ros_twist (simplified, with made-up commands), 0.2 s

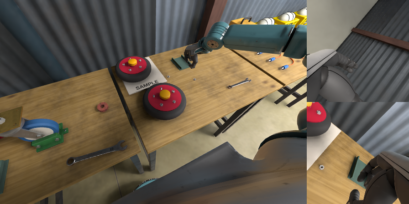R 552 -430 115, -1 0 -100, 99 -17 -1, 10, tips 17 29 106, 17 65 108, 6 43 74. L 434 438 631, 100 -9 2, -8 -96 -26, 96, tips 15 12 123, 21 -106 124, 4 -106 125. Base. Head -25 54. Camera 134 -31 536, 53 -25 -81, -42 -91 0

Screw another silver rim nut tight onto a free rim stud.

right_twist: {linear: {x: 0.006, y: -0.083, z: -0.063}, angular: {x: 0.01, y: 0.01, z: 0.64}}
right_gripper: {position: 0.010}
right_thumb: {thumb_x: 0.000, thumb_y: 0.000, thumb_z: 0.000}
right_index: {index_x: 0.000, index_y: 0.000, index_z: 0.000}
right_middle: {middle_x: 0.000, middle_y: 0.000, middle_z: 0.000}
left_twist: {linear: {x: 0.000, y: 0.000, z: 0.000}, angular: {x: 0.00, y: 0.00, z: 0.00}}
left_gripper: {position: 0.096}
left_thumb: {thumb_x: 0.000, thumb_y: 0.000, thumb_z: 0.000}
left_index: {index_x: 0.000, index_y: 0.000, index_z: 0.000}
left_middle: {middle_x: 0.000, middle_y: 0.000, middle_z: 0.000}
cmd_vel: {linear: {x: 0.000, y: 0.000}, angular: {z: 0.00}}
head: {pan: 0.00, tilt: 0.00}
